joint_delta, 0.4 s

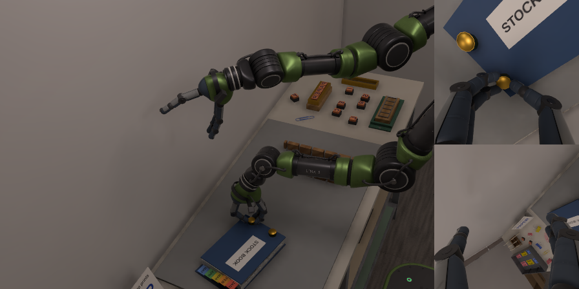R joints -48 65 37 -26 -21 -158, 717 422 481, 56 40 -73, -54 -49 -69, 126, tips 0 -75 145, 12 74 147, -12 74 146. L joints 9 17 71 -17 -54 -151, 617 331 61, -4 -2 -100, 85 53 -4, 13, tips 0 13 142, 12 -19 146, -12 -15 145. Torso joints 782. Base. Camera 97 1275 1243, 42 -65 -63, -88 -47 -10

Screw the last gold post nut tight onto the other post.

R500501498499501501500t500500500i500500500m500500500 L502498503507508483502t500502500i500498500m500498500 B500500500
